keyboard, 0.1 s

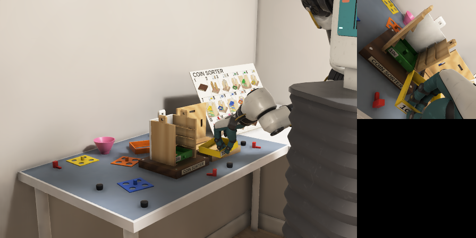R 146 430 1323, 3 96 28, -74 -17 65, 0, tips 16 39 124, 24 53 125, 6 53 125, -10 43 56, -22 42 51. Base. Camera 516, 0 24 97, 100 1 0

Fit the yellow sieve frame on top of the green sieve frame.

> a9 r2 s12 k2 q1 j2
